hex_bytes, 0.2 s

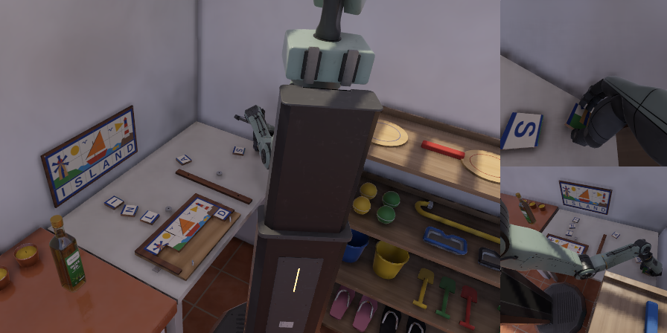R 140 1094 1684, 0 100 1, 58 0 82, 51, tips 20 21 148, 31 91 150, 8 91 149, -14 50 70. Base. Camera 1145, 5 59 81, 100 -8 0

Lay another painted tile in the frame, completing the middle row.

85E6B97097FB80475DAF680080080080080080080080080080080A7EF800800800
